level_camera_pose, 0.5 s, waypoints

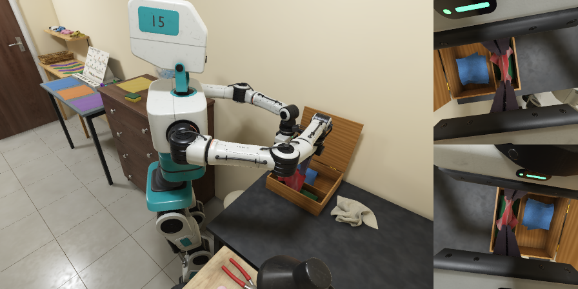R 380 723 819, -6 100 5, 67 0 74, 2. L 311 732 885, 5 100 -5, -68 0 -73, 3. Base. Camera 883, 0 58 82, 100 0 0
R595681455494600505567500574002 L578683471505600495432500427003 B500500500

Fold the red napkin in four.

R593680453494600504567501574000 L576683470505600495432500427001
